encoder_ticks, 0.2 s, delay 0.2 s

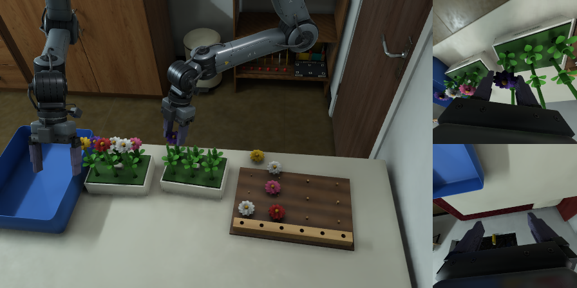R joints -13 19 -13 121 -8 -71 29, 450 -219 1041, 57 0 -82, 0 100 0, 94. L joints -10 28 -66 117 26 -69 9, 222 26 929, 29 -19 -94, 55 83 0, 47. Torso joints 639. Base. Camera 964 294 1787, -64 -12 -76, -12 99 -5
1900,2260,1904,3430,1959,1243,2383,94,1936,2365,1302,3375,2349,1267,2151,47,639,0,0,2048

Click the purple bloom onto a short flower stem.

1900,2260,1904,3430,1959,1243,2383,94,1926,2359,1317,3356,2330,1287,2157,35,639,0,0,2048
